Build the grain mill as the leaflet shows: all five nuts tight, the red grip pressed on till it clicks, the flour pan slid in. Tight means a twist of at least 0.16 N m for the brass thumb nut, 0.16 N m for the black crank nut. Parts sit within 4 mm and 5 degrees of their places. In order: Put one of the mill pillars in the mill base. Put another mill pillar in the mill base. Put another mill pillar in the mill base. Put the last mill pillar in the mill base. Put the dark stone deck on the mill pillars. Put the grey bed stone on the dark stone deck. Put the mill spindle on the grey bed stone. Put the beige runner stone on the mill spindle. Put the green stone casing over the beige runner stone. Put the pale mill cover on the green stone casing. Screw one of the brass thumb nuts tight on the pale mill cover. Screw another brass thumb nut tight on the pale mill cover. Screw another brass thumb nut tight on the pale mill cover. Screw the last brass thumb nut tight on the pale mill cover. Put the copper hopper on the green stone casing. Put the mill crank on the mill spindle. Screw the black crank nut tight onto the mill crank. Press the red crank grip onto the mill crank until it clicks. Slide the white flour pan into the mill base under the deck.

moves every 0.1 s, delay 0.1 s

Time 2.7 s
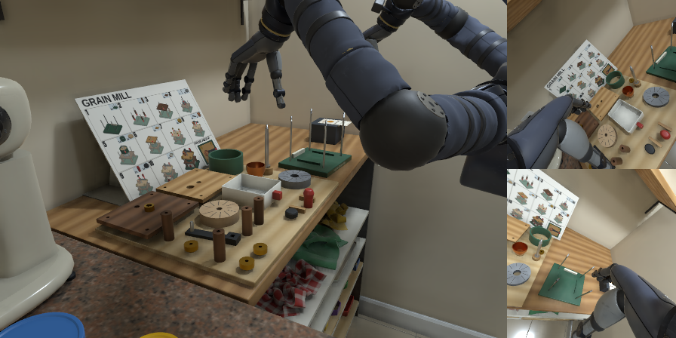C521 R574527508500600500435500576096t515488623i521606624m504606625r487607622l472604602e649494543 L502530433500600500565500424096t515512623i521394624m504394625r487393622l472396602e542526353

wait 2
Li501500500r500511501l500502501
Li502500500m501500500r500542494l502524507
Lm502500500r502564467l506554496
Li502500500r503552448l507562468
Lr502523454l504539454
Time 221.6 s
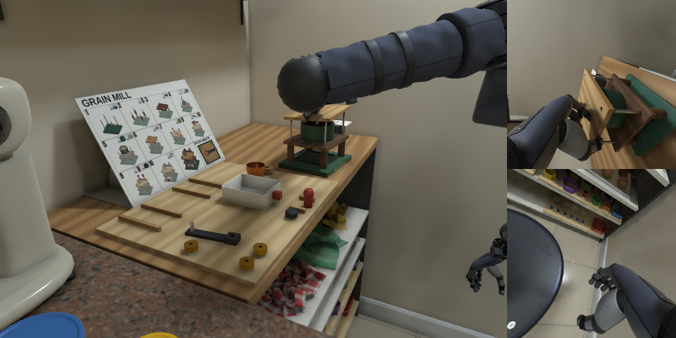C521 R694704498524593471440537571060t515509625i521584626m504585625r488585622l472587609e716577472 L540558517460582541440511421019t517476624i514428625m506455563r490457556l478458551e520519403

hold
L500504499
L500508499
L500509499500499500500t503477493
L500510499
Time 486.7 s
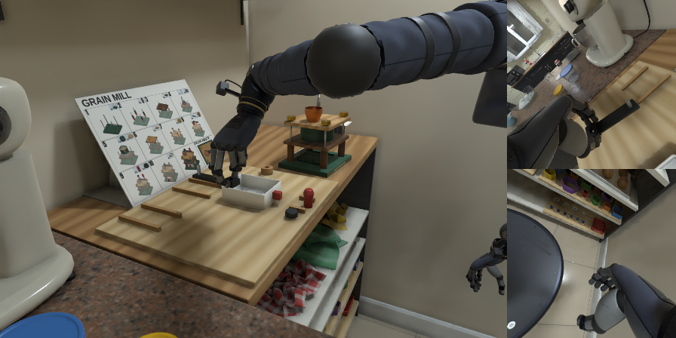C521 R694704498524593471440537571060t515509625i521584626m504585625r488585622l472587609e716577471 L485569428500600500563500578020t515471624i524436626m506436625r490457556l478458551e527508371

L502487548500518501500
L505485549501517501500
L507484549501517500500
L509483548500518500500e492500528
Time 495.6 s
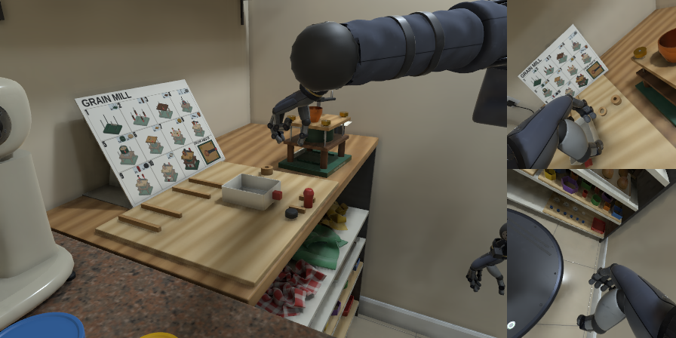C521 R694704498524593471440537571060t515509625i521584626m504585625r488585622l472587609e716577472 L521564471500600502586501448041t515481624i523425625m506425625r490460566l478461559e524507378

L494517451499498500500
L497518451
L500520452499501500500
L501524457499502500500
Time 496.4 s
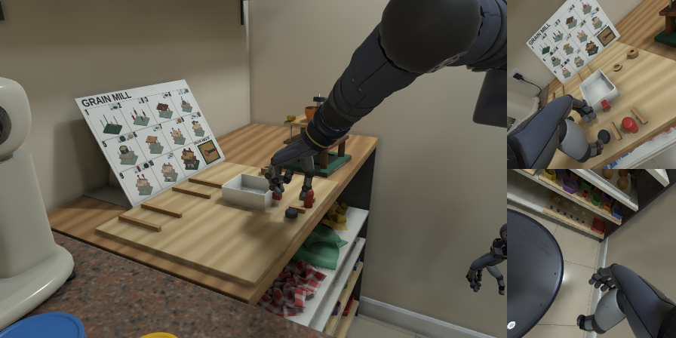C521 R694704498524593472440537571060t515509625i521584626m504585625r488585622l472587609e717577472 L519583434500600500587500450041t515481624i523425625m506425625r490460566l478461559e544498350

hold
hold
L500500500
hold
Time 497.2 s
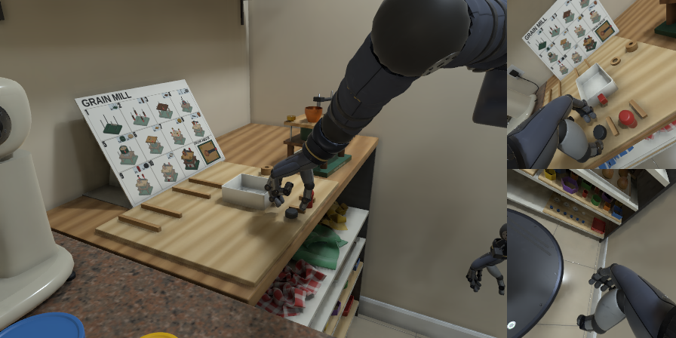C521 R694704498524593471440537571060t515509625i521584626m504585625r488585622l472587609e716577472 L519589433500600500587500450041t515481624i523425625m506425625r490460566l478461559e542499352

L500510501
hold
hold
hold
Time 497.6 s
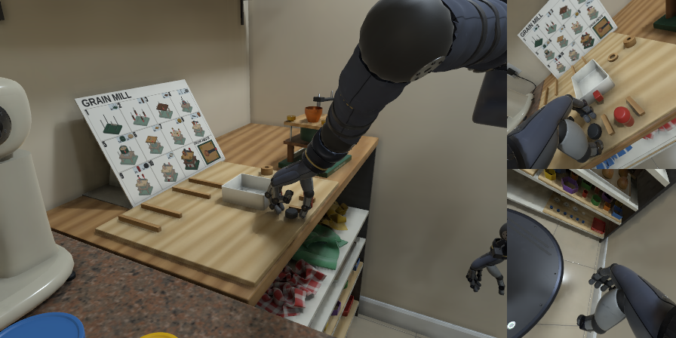C521 R694704498524593471440537571060t515509625i521584626m504585625r488585622l472587609e716577472 L519593434500600500587500451041t515481624i523425625m506425625r490460566l478461559e540500354

L501500500t500492500i500508500m500508500
L501500500t500488500i500512500m500512500
L501500500i500512500m500512500
Lt501498500i500501500m500501500
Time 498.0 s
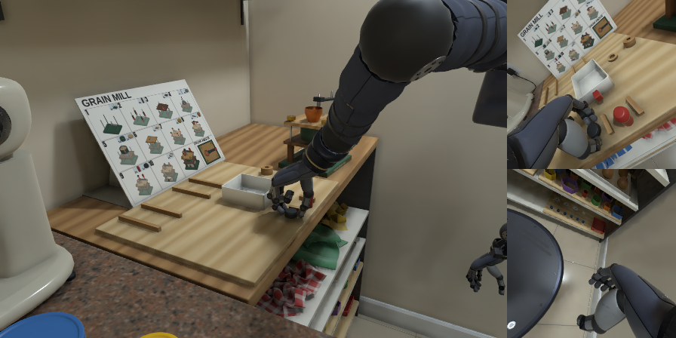C521 R694704498524593471440537571060t515509625i521584626m504585625r488585622l472587609e716577472 L519593434500600500587500451025t515474624i523434626m507433626r490460566l478461559e540500354

Lt501493498i500500499m500502498r500500498l501499498
Lt501486496i499503498m499505497r500500497
Lt501485496i499506498m499507497l501499497
L500499500t500486496i499508498m499509497r500500497
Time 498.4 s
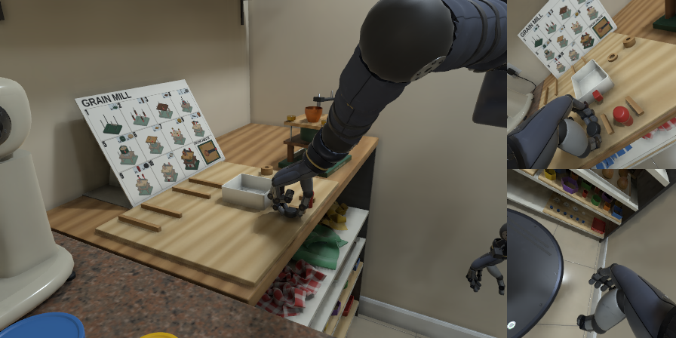C521 R694704498524593471440537571060t515509625i521584626m504585625r488585622l472587609e716577472 L519593434500600500587500451022t516471624i523435625m506433625r490460564l479460558e540500354

L500495500m500510497r500500497l500500498
L500490500l500500498
L501484500t500489497i500505499m500508498r500500497l500500498
L500479500t500491498i500503499m500506498l500499498
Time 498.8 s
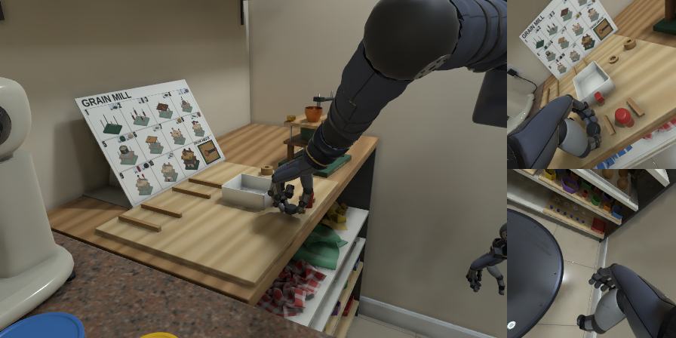C521 R694704498524593471440537571060t515509625i521584626m504585625r488585622l472587609e716577472 L520590434500600500587500450021t515471624i523436625m506434625r490460561l479460555e541500353

L500479500r500499497l500499498
L500482500l500499498
L500490500r500499498l500499498
hold
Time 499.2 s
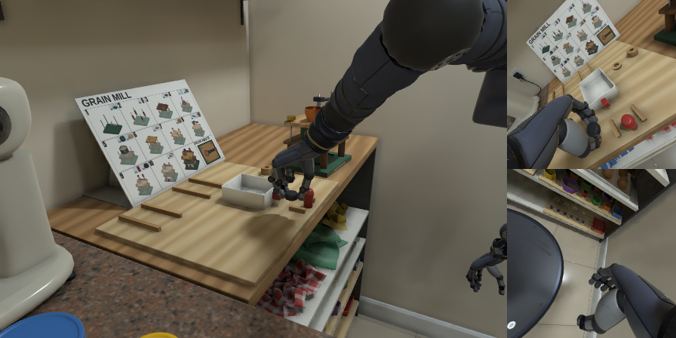C521 R694704498524593471440537571060t515509625i521584626m504585625r488585622l472587609e716577472 L520582434500600500587500451021t515471624i524436625m506434625r490459558l478459552e544497349

hold
Lt499490498r499499499
Rt516506501i501510499m500504501r500501500
Rt543530494i502530493m500517501r499511500l499503499
Rt554555477i504544483m500540497r498531496l496512496
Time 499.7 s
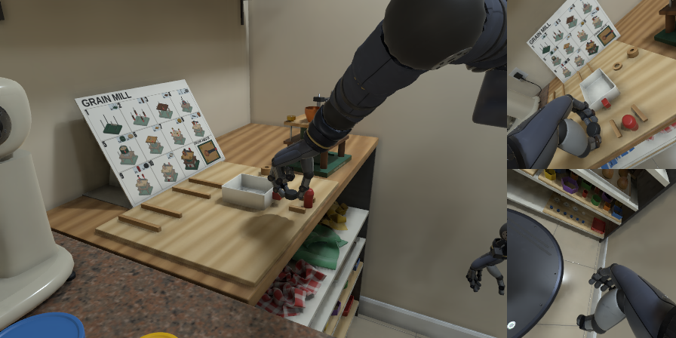C521 R694704498524593471440537571061t518510625i521586626m504585626r488585622l472587609e716577472 L519582434500600500587500451021t515471624i524436624m506434625r490458556l478458551e544497349

Rt538572460i504543478m500554484r496549484l491526486
Rt503569454i503527482m500545480r496542481l489531479
Rt485545468m500524485r498523486l492522482
Rt488518488i501507493m500510491r499510491l496510490
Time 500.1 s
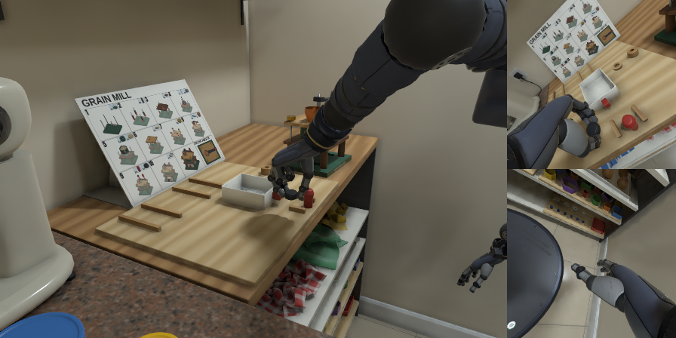C521 R694704498524593471440537571041t575582588i525636605m504640614r484632610l464611598e716577472 L519582434500600500587500451021t514471624i524436624m506434625r490458556l478458551e544497349

Rt494502501i501500500m500497502l499503496
Rt495492511i502489510m501451519r501477514l500494505
Rt487486516i503481516m501403499r504422512l506456517
Rt478481515i503478516m501403459r507399474l515421497
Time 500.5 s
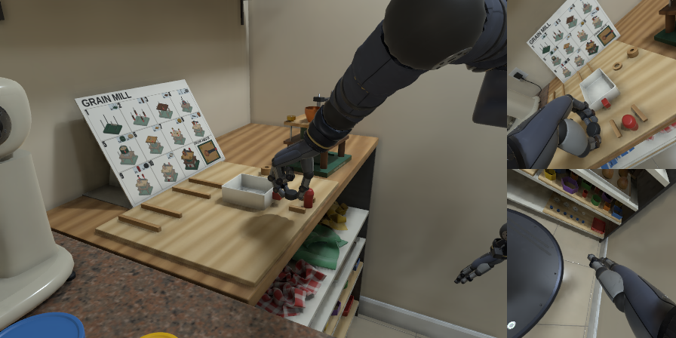C521 R694704498524593471440537571023t559599580i527638603m504636615r483637605l461620588e716577472 L519582434500600500587500451021t514471624i524436624m506434625r490458556l478458551e544497349

Rt478485510m501441442r506426445l516427463
Rt485492502i500489506r503472445l517462451
Ri499492503l507494469
Rt499498501m500500493l499500490
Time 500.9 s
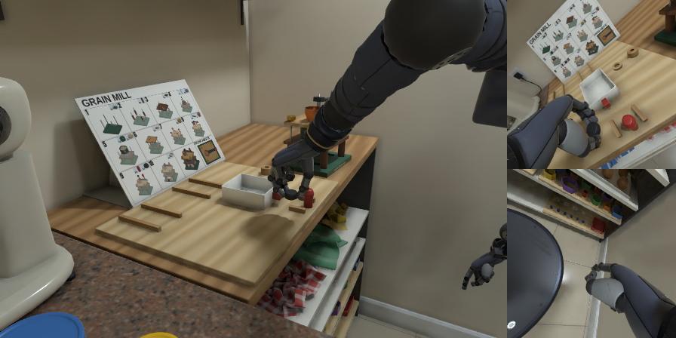C521 R694704498524593471440537571000t535580595i530616619m505539571r490537567l479537565e716577472 L519582434500600500587500451021t514471624i524436624m506434625r490458556l478458551e544497349

R499499501t500498501m500501495 L500498501
R496492504500501500500t500498500l500500498 L501492504500503500500
R493484508501503501500 L501485510500506500500
R489473514502506501500t499500500 L503481522500509500500
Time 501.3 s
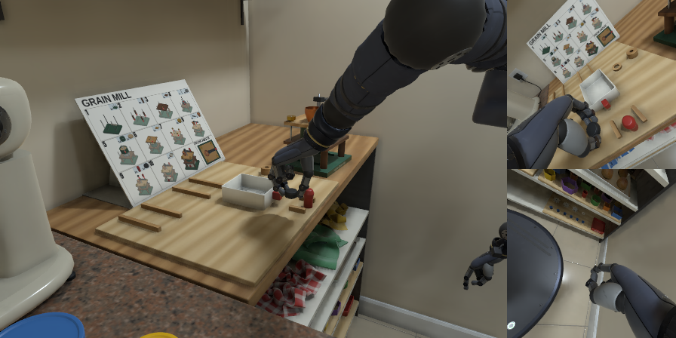C521 R693702499524593471440537571000t533578595i529610621m505540564r490537559l478537555e717576470 L520581434500600500586500449021t514471624i524436624m506434625r490458556l478458551e545496349

R485463519502507501500 L505480535500510500500
R484457523502507501500e509490479 L507482545500510500500
R483456524502507502500e516489490 L507485549500510500500
R483456524502507502500e520489499 L509484549500509500500
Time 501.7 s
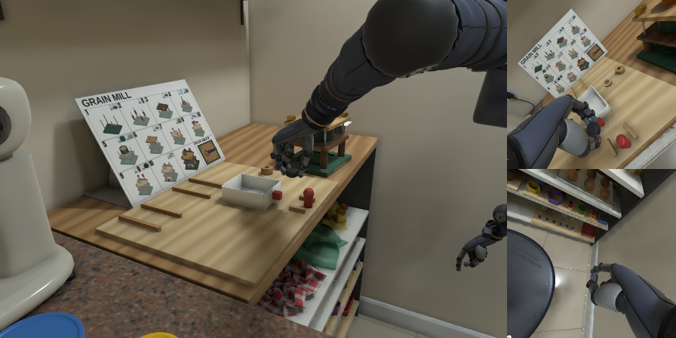C521 R688690505520594472446534577000t533578595i529610621m505540564r490537559l478537554e719573460 L521573445500600500579500439021t514471624i524436624m506434625r490458556l478458551e538500355

R482455523502506502500e523490507 L511482547500508500500
R482455522502505502500e520491509 L512480546500506500500t501490497m500507497r500499499
R482455522502504502500 L513479546500506500500
R482455523502503502500 L513478545500505500500e481504548
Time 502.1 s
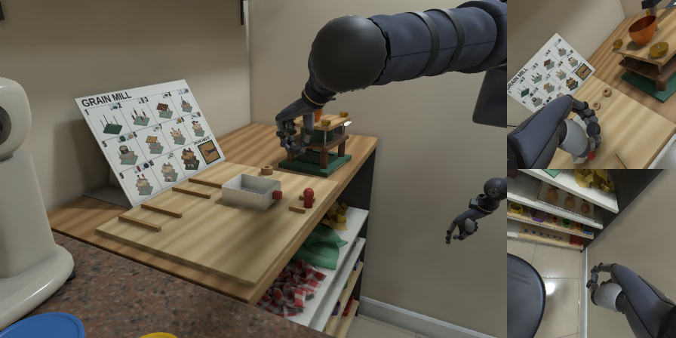C521 R680668517514596474453530583000t532578595i529610621m505540564r490537559l478537554e728568461 L526565469500600500570500429021t514471624i524436624m506434625r490458556l478458551e527506372

R482455523502502502500 L514477544501504500500e484499548
R483455522502500503500 L515476543501504500500
R484454522502499503500 L516475542500504500500
R484454522502497503500 L516474542500504500500
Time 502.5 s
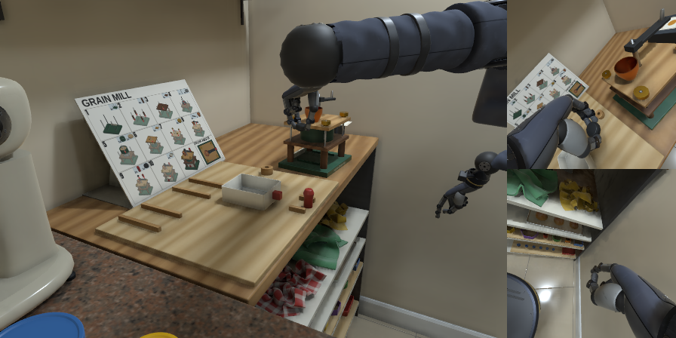C521 R672648527510597477455525586000t532578595i529610621m505540564r490537559l478537554e730567462 L532555488500600500565500424021t515471624i524436624m506434625r490457556l478458551e520507393

R484454522501494503500 L516474541500504500500
R485454522501491503500 L517473540500504500500
R486453522501488504500 L518473540500504500500e502487546
R485453520501486504500 L518471539501504500500e504484544
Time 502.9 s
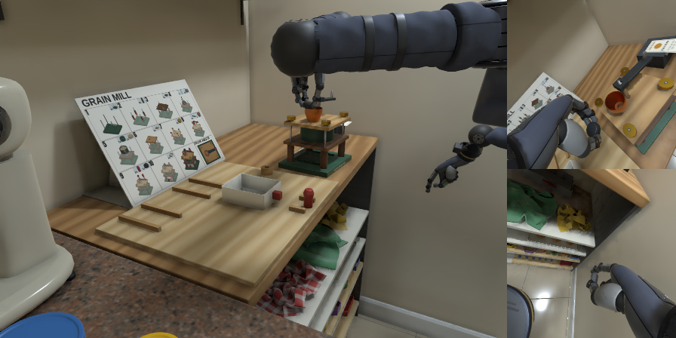C521 R665628536508598481447521582000t532578595i529610621m505540564r490537559l478537554e733567472 L539544506501600500560499420021t515471624i524436624m506434625r490457556l478458551e518505414

R484453519501485505500 L519471538501504500500
R481454517501485506500 L519476537501505500500
R477455514501487507500 L517483534500505501500
R472456510501489508500 L512495524500504500500
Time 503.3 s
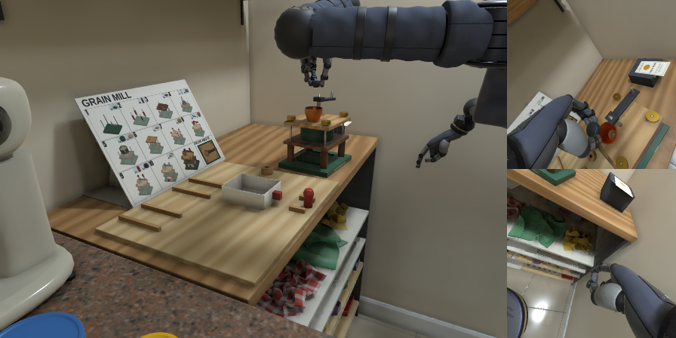C521 R658607545505599484429514569000t532578595i529610621m505540564r490537559l478537554e737565490 L547532523501600500555500416021t515471624i524436624m506434625r490457556l478458551e521498432

R468459507502492509500 L506505513501503500500
R463464501502496511500 L501507504t500489497i499503500
R459467496502498512500
R457470493501499511500
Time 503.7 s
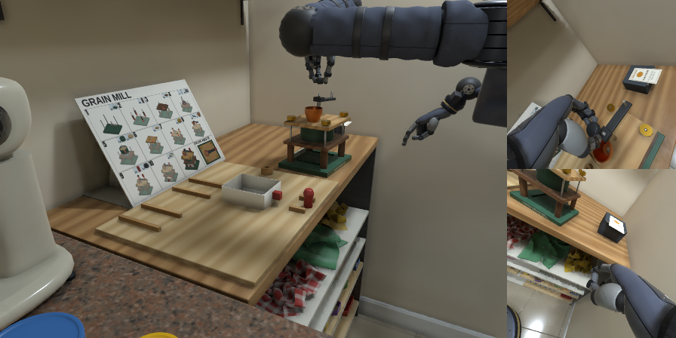C521 R643590548493599487420502560000t532578595i529610621m505540564r490537559l478537554e732566503 L550532530500600500551500414021t515471624i524436625m506434625r490457556l478458551e523499439

R456472494500499509500 Lt500488497
R456472496499497508500e459513522
R456471497498495506500e455509526
R456470497497492504500e452502533 Li499504498m500508497
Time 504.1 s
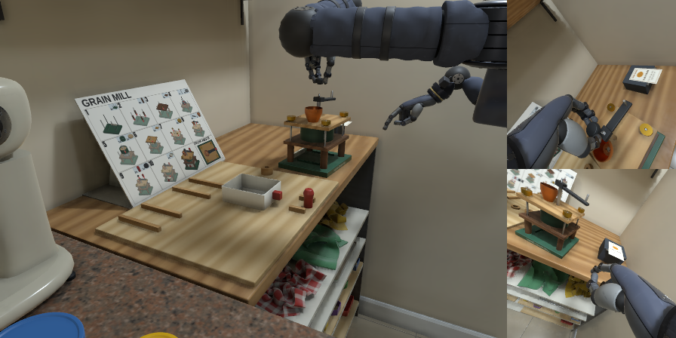C521 R624577545480597487418491557000t532578595i529610621m505540564r490537559l478537554e717572511 L550532530500600500551500414021t515471624i523436625m506434625r490457556l478458551e523499439

R456469499497489502500e449495538 Lt500487496
R456468501496487500500e446489540
R457467502495486498500e443482538
R458469502495485497500
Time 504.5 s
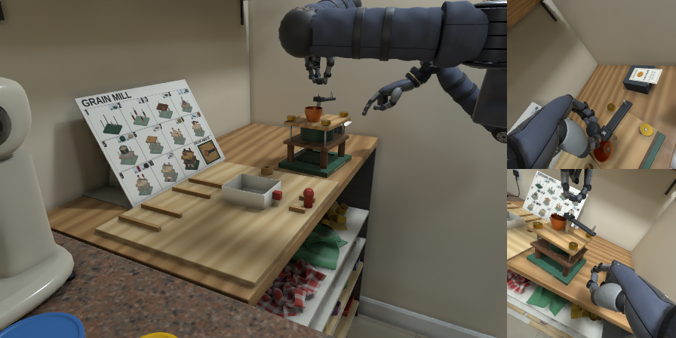C521 R605563545480596479411491544000t532578595i529610621m505540564r490537559l478537554e695570526 L550532530500600500551500414021t515471624i523436624m507433625r490457556l478458551e523499439

R459472502496485497500
R466479501496487498500
R474487501497490498500
R482497501498493499500
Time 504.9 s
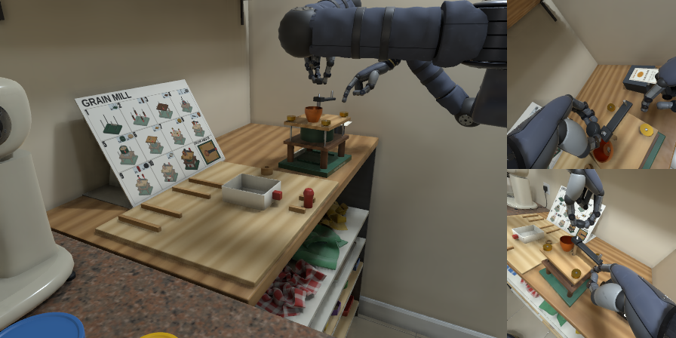C521 R588552545490595469403498524000t532578595i529610621m505540564r490537559l478537554e673560539 L550532530500600500551500414021t515470624i523436624m507433625r490457556l478458551e523499439

R488504501499496500500
R494505500500498500500
hold
hold
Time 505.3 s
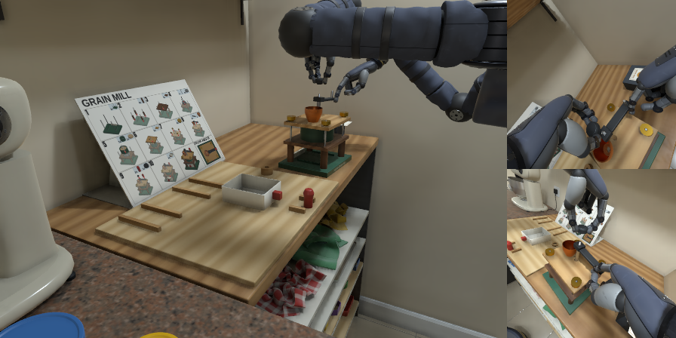C521 R582552545495594466401500517000t532578595i529610621m505540564r490537559l478537554e667557540 L550532530500600500551500414021t515470624i523436624m507433625r490457556l478458551e523499439

hold
L501507500499500499500
L501514501
L501515501
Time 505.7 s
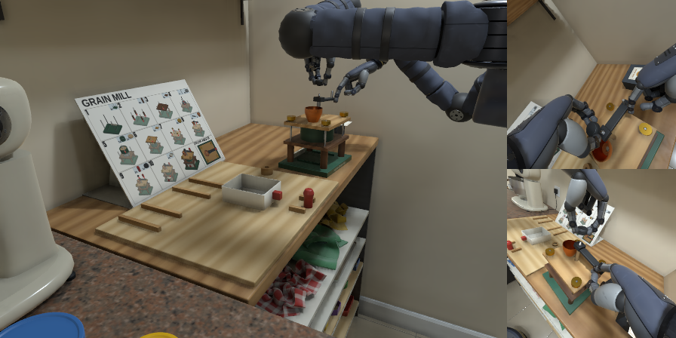C521 R582552545494594467401500517000t532578595i529610621m505540564r490537559l478537554e667557540 L550533530501600500551500414021t515470624i523436624m507433625r490457556l478458551e523499439

L501512500
L500510499e499501498
L500508500500504500500
L500504500500522500500
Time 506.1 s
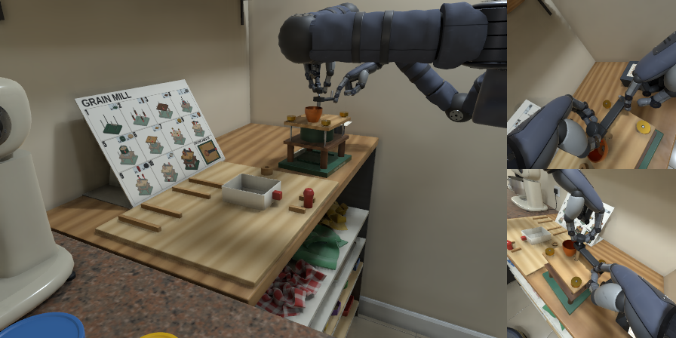C521 R582552545494594467401500517000t532578595i529610621m505540564r490537559l478537554e667558540 L550540530501600500550499414021t515470624i523436624m507433625r490457556l478458551e523502439

L500502500500535499500
L499502499500511499500t500486496i500505500m500509497
L499502499500475500500t500485496
L501501501500471500500
